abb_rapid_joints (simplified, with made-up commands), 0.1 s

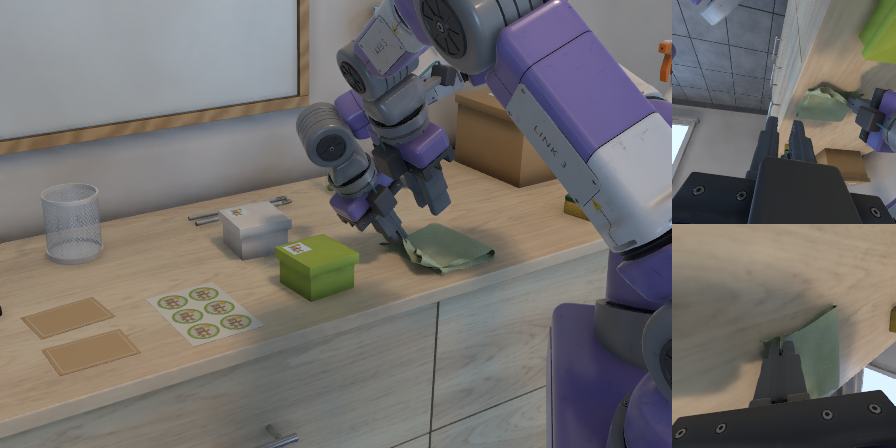R joints 55 52 47 92 -84 93 -115, 377 -469 26, -40 -44 -81, -53 -61 59, 2. L joints -39 52 14 85 5 50 94, 307 -280 161, -27 -42 -87, 74 -66 9, 16. Torso joints 226. Camera 208 827 581, 18 -91 -38, -98 -20 1
T_ROB_R: MoveAbsJ [55.4,52.2,47.3,92.5,-83.9,93.2,-115.3], v10, fine, tool0;
T_ROB_R: g_MoveTo 2.0;
T_ROB_L: MoveAbsJ [-38.7,52.5,14.5,85.1,5.3,49.8,94.2], v10, fine, tool0;
T_ROB_L: g_MoveTo 15.5;
Set_torso [225.5];

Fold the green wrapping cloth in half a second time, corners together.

T_ROB_R: MoveAbsJ [55.3,52.3,47.3,92.2,-84.0,93.2,-115.5], v20, fine, tool0;
T_ROB_R: g_MoveTo 16.0;
